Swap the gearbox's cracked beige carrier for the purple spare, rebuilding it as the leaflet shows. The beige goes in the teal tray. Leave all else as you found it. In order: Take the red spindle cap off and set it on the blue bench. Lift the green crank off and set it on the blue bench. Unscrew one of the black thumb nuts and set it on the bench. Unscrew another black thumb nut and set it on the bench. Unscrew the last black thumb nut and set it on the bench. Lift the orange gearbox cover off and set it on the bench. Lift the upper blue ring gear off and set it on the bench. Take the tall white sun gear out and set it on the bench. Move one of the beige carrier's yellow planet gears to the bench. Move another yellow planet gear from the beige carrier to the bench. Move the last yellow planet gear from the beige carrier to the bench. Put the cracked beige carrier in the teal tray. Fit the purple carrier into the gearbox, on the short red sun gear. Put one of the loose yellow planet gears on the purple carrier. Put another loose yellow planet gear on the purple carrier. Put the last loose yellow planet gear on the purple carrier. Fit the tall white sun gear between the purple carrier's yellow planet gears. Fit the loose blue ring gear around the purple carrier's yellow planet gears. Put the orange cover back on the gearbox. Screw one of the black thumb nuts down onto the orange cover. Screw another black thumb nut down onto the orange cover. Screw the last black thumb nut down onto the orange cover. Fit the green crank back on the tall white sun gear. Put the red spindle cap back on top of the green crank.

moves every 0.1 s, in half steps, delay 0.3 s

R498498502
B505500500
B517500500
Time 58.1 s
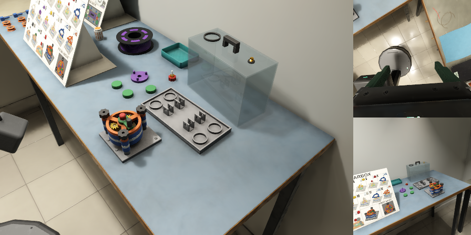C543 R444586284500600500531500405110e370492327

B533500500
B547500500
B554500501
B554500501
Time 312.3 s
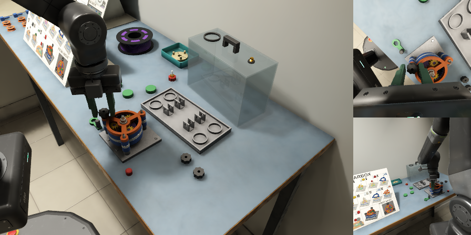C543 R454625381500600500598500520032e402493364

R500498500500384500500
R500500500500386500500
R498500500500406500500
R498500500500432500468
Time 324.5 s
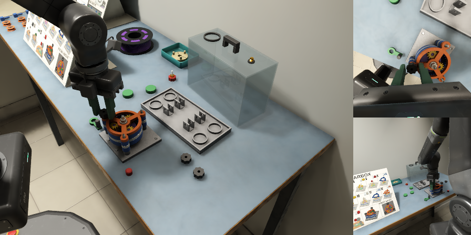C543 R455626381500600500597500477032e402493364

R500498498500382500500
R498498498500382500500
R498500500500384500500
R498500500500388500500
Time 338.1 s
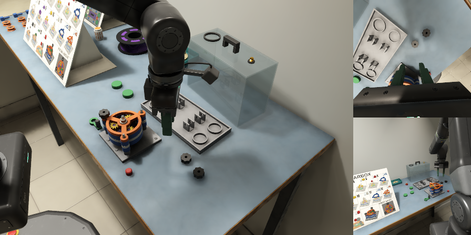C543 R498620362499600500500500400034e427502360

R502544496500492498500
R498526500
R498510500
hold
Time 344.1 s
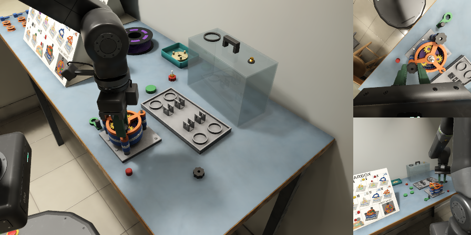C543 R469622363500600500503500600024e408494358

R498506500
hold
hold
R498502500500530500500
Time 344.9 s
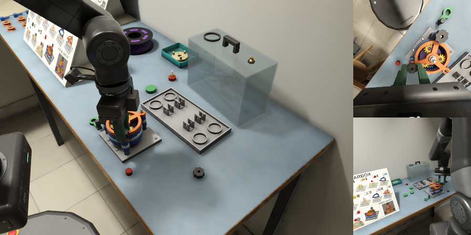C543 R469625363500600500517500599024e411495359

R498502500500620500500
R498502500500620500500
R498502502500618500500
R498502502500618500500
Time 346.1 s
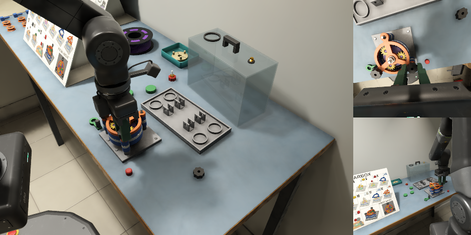C543 R469625363500600500544500410024e411495359

R498502502500618500500
R498502502500618500500
R498502502500620500500
R498502502500620500500
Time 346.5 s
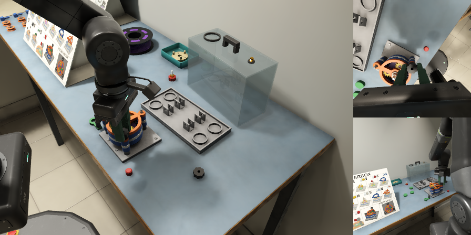C543 R469625363500600500461500408024e411495359

R498502502500618500500
R498502502500618500500
R498502502500614500500
R498502502500594500500
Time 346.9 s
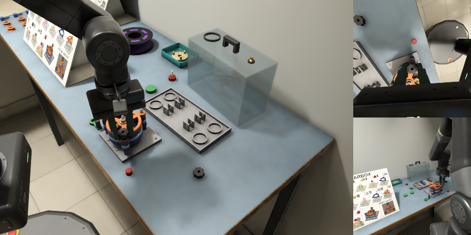C543 R469625363500600500404500471024e411495359

R498502502500570500510
R498502502500538500507
R498502502500514500500
hold
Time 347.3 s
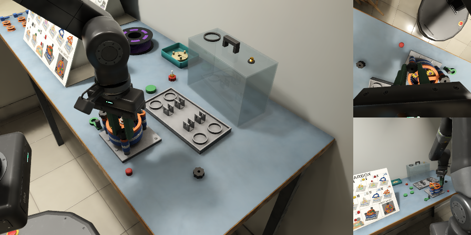C543 R469625363500600500410500543024e411495359

R500500500500496500500
R500498498500472500500
R498496498500442500500
R498498500500414500500
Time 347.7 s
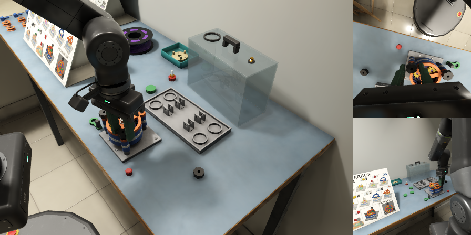C543 R469626363500600500415500553031e411495359

R498498500500394500500
R498500500500384500500
R498500500500382500500
R500500500500384500500
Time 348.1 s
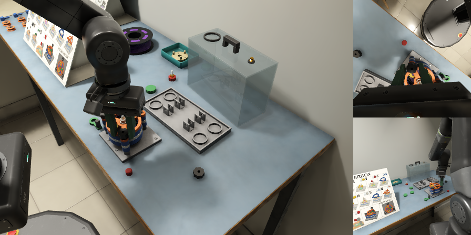C543 R469625363500600500400500507031e411495359

R500498500500384500500
R498498500500382500500
R498498500500382500500
R498500500500384500500
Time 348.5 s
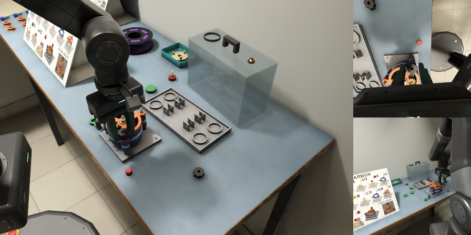C543 R469625363500600500430500428031e411495359

R500500500500384500500
R500500500500384500500
R498498500500382500500
R498498500500382500500
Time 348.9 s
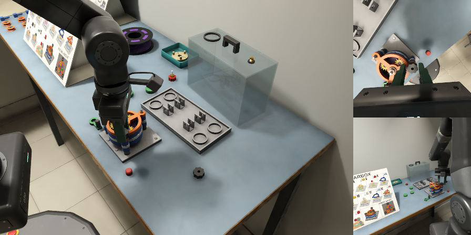C543 R469625363500600500509500400031e411495359

R498500500500384500500
R498500500498384500500
R498500498498382500500
R500498500500382500500
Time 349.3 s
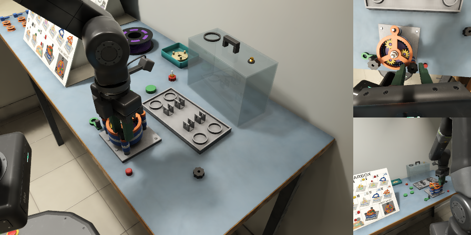C543 R469625363500600500582500443031e411495359

R500500500500384500500
R498500500500384500500
R498500500500382500500
R498498500500382500500
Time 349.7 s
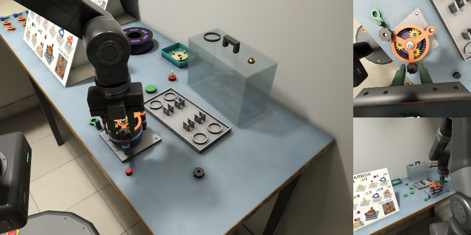C543 R469625363500600500597500526031e411495359

R498498500500388500500
R498498500500408500500
R500500498500432500468
R500500498500464500500
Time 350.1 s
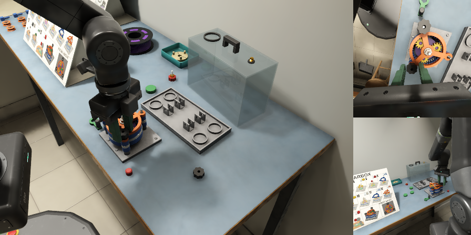C543 R469625363500600500543500590031e411495359

R500500500502488500500
hold
hold
hold
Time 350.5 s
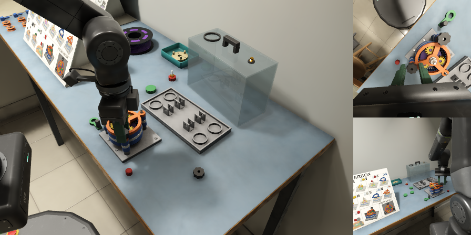C543 R469625363500600500503500600025e411495359

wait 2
R498498500500530500500
R498498500500562500500
R498498500500588500500
R498498500500606500500
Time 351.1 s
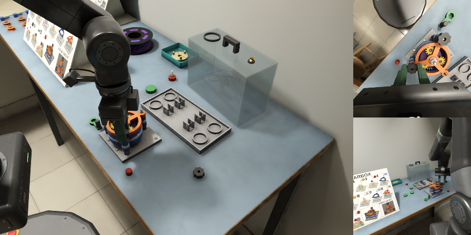C543 R469625363500600500505500600024e411495359

R498500502500614500500
R498500500500616500500
R498498500500618500500
R498498500500618500500
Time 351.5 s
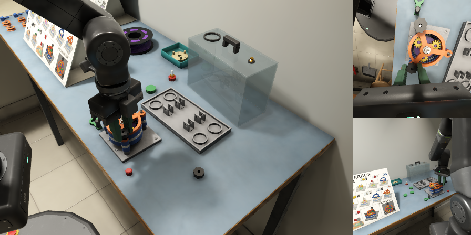C543 R469625363500600500567500574024e411495359

R498498500500616500500
R498498500500616500500
R498500500500618500500
R498500500500618500500
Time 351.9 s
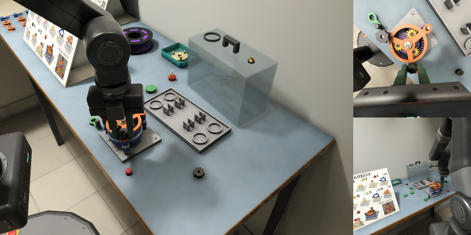C543 R469625363500600500600500496024e411495359

R498500502500616500500
R498500502500616500500
R498500502500618500500
R498498500500618500500
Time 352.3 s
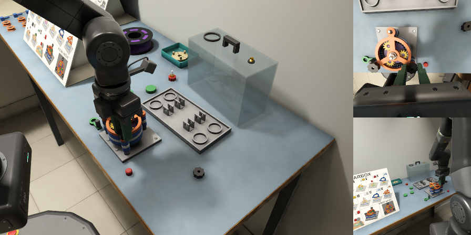C543 R469625363500600500562500422024e411495359

R498498500500618500500
R498500502500616500500
R498500502500616500500
R498500502500618500500
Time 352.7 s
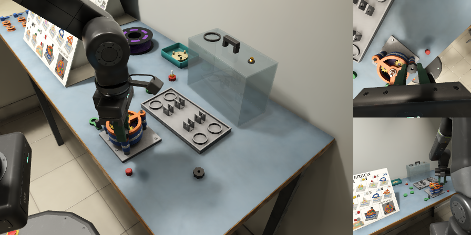C543 R469625363500600500480500402024e411495359

R498500502500618500500
R498498502500616500500
R498498502500616500500
R498500502500614500500
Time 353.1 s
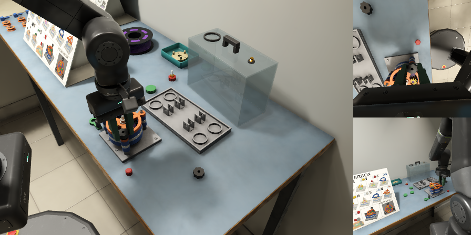C543 R469625363500600500412500452024e411495359

R498498502500594500500
R498498502500568500510
R498498502500536500507
hold
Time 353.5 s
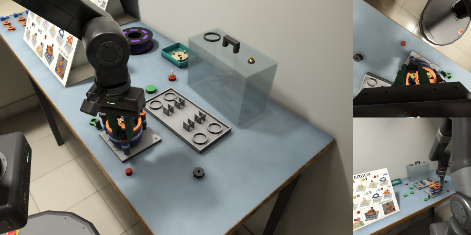C543 R469625363500600500405500532024e411495359

hold
R500500500500496500500
R500500498500472500500
R498500498500442500500
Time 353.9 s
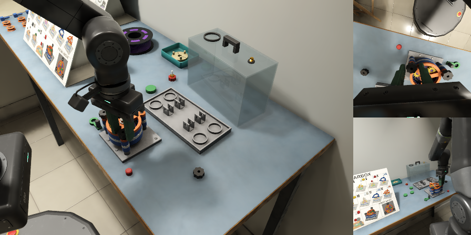C543 R469625363500600500415500553031e411495359

R498500500500412500500
R498498500500394500500
R500498500500386500500
R498500500500382500500
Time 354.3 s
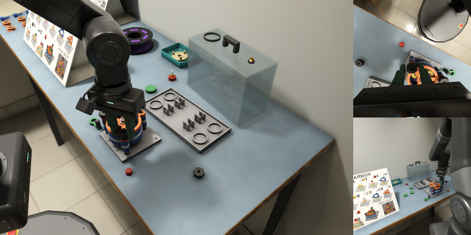C543 R469625363500600500403500526031e411495359

R498500500500382500500
R498498500500384500500
R500498500500384500500
R500500500500382502500
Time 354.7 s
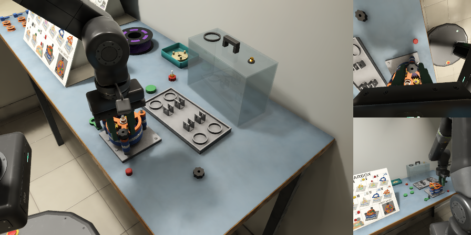C543 R469626363500600500417500445031e411495359

R498500500500382502500
R498500500500384500500
R498498500500384500500
R498498500500382500500
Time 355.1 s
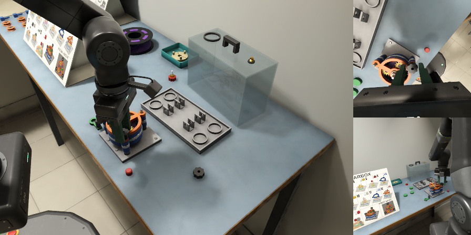C543 R469625363500600500488500401031e411495359

R500500500500382500500
R498500498500384500500
R498500500500384500500
R498498500500384500500
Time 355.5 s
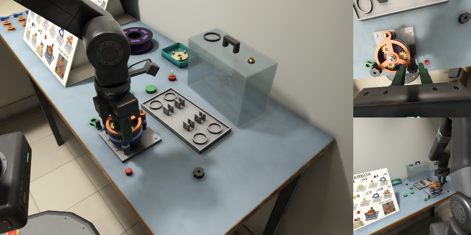C543 R469625363500600500568500427031e411495359

R500498500500382500500
R500500500500382500500
R498500500500384500500
R498500500500384500500
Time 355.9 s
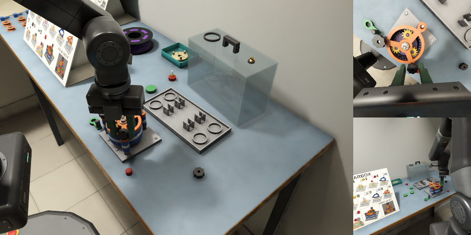C543 R469625363500600500600500504031e411495359

R498498500500382500500
R500498500500386500500
R500500498500408500500
R498500498502434500468
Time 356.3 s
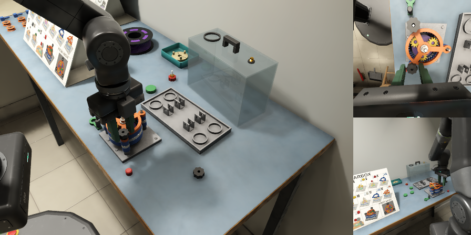C543 R469625363500600500562501579031e411495359

R498500500502464500500
hold
R500498500500498500500
R498498500
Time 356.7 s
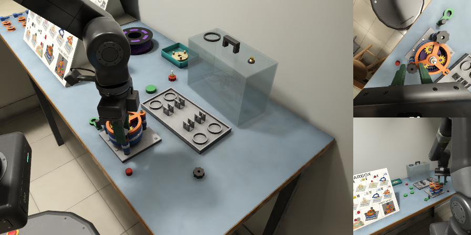C543 R469625363500600500505500600031e411495359

hold
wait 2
R498498500500528500500
R498498500500560500500
R498498500500590500500
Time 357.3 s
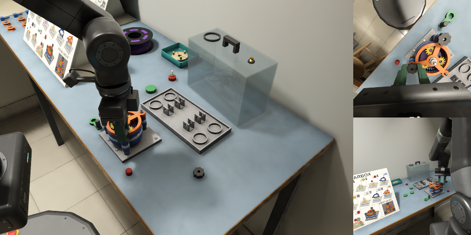C543 R469625363500600500503500600024e411495359

R498498500500608500500
R498498500498614500500
R498498500498616500500
R498498500500618500500
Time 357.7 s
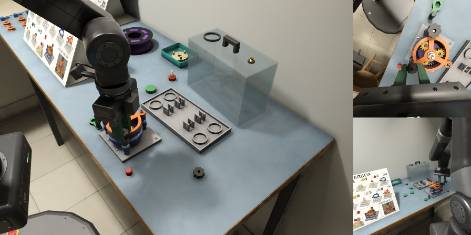C543 R469626363500600500541500591024e411495359

R498498500500618500500
R498498500500616500500
R498498500500616500500
R498498500500618500500
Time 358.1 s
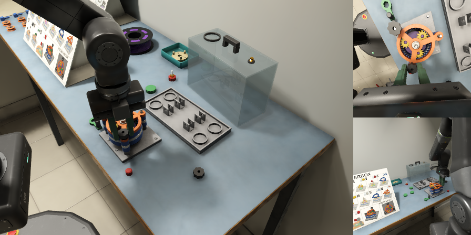C543 R469626363500600500596500528024e411495359

R498498500500618500500
R498498500500616500500
R498498500500616500500
R498498500500618500500
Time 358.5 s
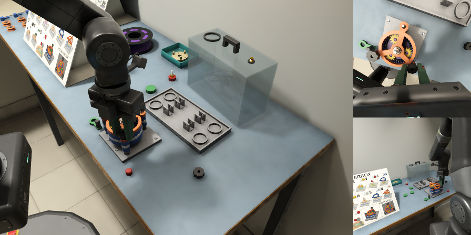C543 R469626363500600500584500445024e411495359

R498498502500618500500
R498498502500618500500
R498498502500616500500
R498498502500616500500
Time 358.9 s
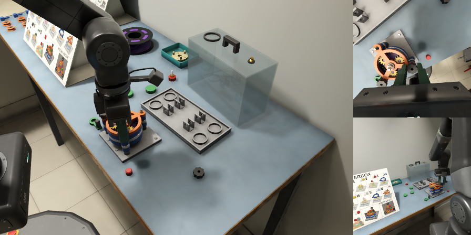C543 R469626363500600500513500401024e411495359

R498498502500618500500
R498498502500618500500
R498498502500618500500
R498498502500616500500
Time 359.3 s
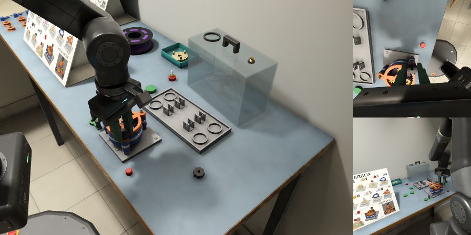C543 R469626363500600500433500426024e411495359

R498498502500612500500
R498498502500594500500
R498498502500568500510
R498498502500536500507
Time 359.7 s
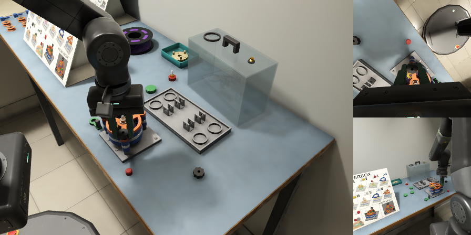C543 R469626363500600500400500503024e411495359

hold
R498498502500502500500
hold
hold
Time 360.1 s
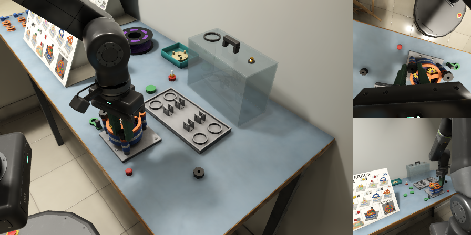C543 R469626363500600500415500552024e411495359

R500500500500494500500
R500500500500470500500
R498500500500442500500
R498498498500414500500
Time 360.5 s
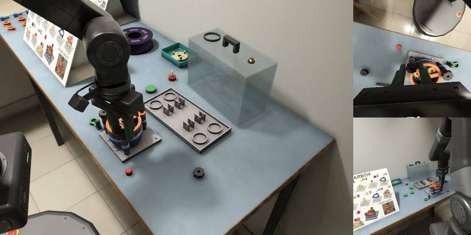C543 R469626363500600500415500553031e411495359

R498498498500394500500
R500500500502386500500
R500500500502384500500
R498498500500382500500
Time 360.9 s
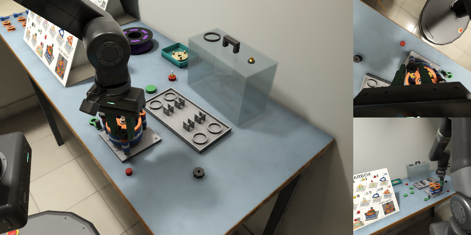C543 R469626363500600500401500516031e411495359

R498498500500382500500
R498500500500382500500
R500500500500384500500
R498500500500384500500
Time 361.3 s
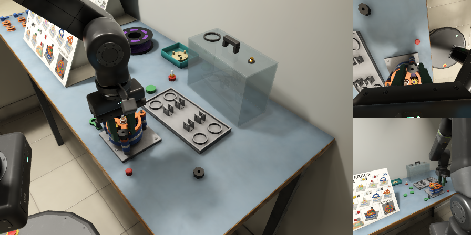C543 R469626363500600500423500436031e411495359

R498498500500384500500
R498498500500382500500
R500500500500382500500
R500500500500384500500
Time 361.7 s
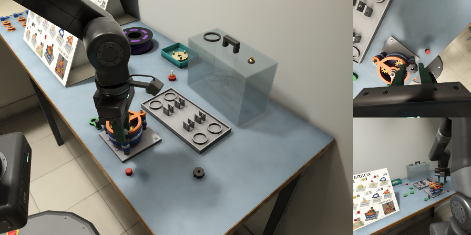C543 R469626363500600500499500400031e412495359

R498500500500384500500
R498498500500382500500
R498498500500382500500
R498498500500384500500
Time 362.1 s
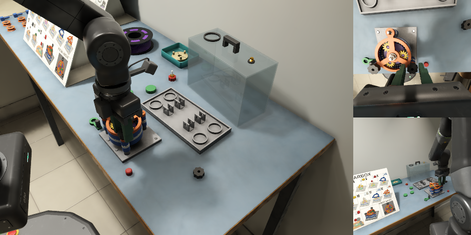C543 R469626363500600500575500434031e412495359

R498500500500384500500
R500500498500382500500
R500500498500382500500
R498498500500384500500
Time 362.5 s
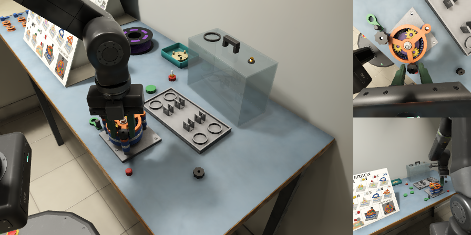C543 R469626363500600500599500515031e411495359

R498498500500388500500
R498500500502408500500
R500500500502432500468
R500500500500462500500
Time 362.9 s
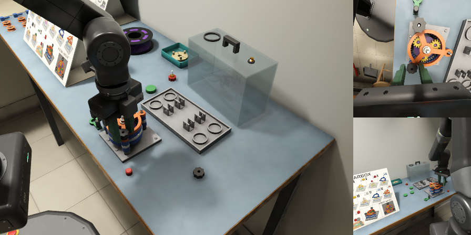C543 R469626363500600499553501585031e411495359

hold
hold
R498498500
hold
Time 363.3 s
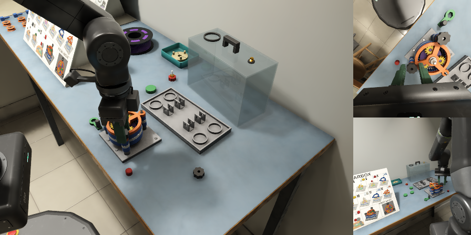C543 R469626363500600500503500600031e412495359

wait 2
R498498500500530500500
R498498500500562498500
R498498502500588498500
R498498502500606500500
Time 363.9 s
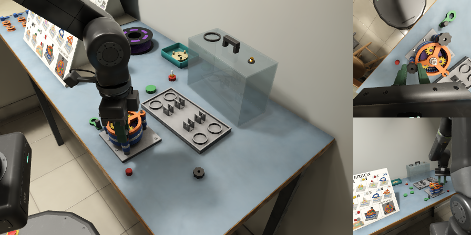C543 R469626363500600500503500600024e412495359

R498498502500616500500
R498498502500618500500
R498498502500616500500
R498498502500616500500
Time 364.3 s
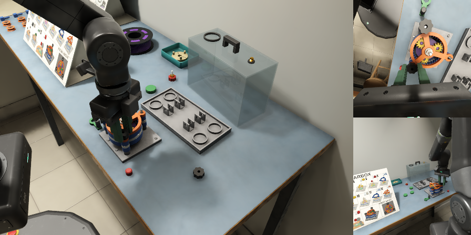C543 R469626363500600500559500581024e412495359

R498498502500618500500
R498498502500618500500
R498498502500618500500
R498498502500618500500
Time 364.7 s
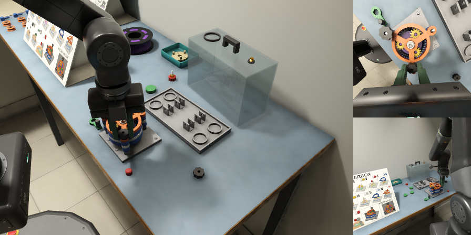C543 R469626363500600500600500508024e412495359

R498498502500616500500
R498498502500616500500
R498498502500618500500
R498498502500618500500
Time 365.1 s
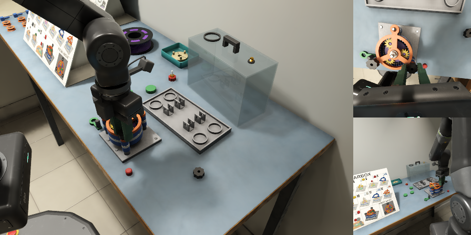C543 R469626363500600500570500429024e412495359

R498498502500618500500
R498498502500618500500
R498498502500616500500
R498498502500616500500
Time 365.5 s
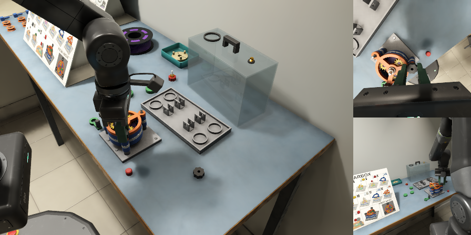C543 R469626363500600500491500400024e412495359

R498498502500618500500
R498498502500618500500
R498498502500618500500
R498498502500614500500
